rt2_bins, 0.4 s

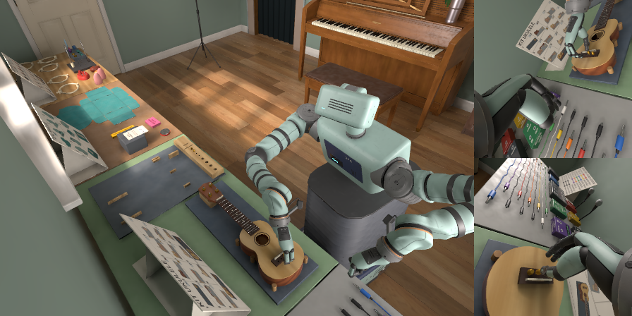R 562 166 114, 0 0 -100, 41 91 0, 18, tips 13 24 104, 20 55 105, 5 55 105. L 472 355 202, 0 0 -100, -94 35 0, 0, tips 18 -37 68, 15 -41 105, 5 -37 62. Base. Camera 920 565 1003, -35 -66 -66, -85 52 -7

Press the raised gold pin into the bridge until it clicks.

0 128 128 117 128 128 128 196 128 128 128 128 128 128 128 128 128 128 128 128 128 128 128 255 128 128 128 128 128 128 128 128 128 128 128 128
